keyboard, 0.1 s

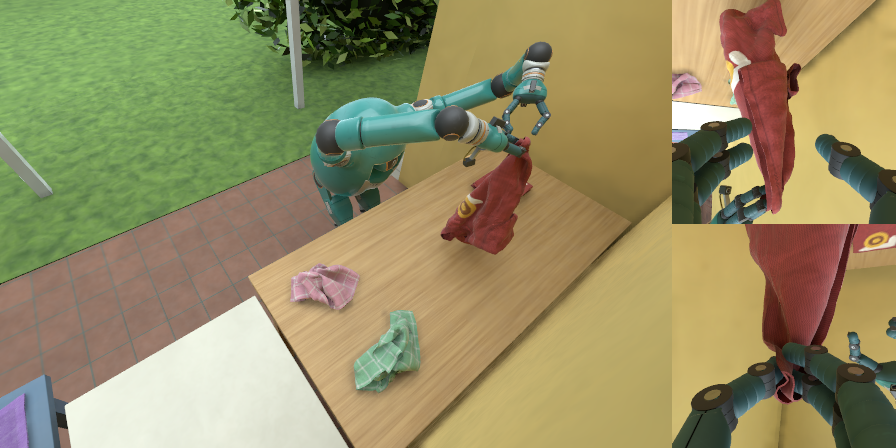R 475 479 664, 90 40 18, -25 14 96, 0, tips 0 -5 146, 12 7 148, -12 4 147. L 582 537 845, -20 62 -76, 91 -17 -38, 50, tips 0 34 145, 12 -33 146, -12 -33 147. Base. Camera 1763, 2 76 65, 100 -2 0

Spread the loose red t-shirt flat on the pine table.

R> a4 r13 s1 i1 j2 L> d2 f7 w3 k1 q1 j2
